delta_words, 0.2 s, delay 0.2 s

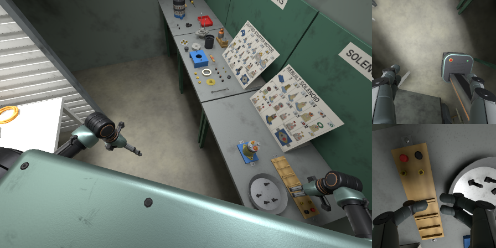R 537 795 89, -2 100 -1, -99 -2 -14, 20, tips 0 -20 129, 12 18 131, -12 18 130. L -288 680 256, 0 100 0, 97 0 -25, 126, tips 0 75 145, 12 -74 147, -12 -74 147. Base. Camera 1660, 0 86 50, 100 0 0

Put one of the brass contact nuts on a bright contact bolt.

R right 32 down 24 near 42 ccw 23 open 1t500500500i500500499m500500500 L right 0 B500500500
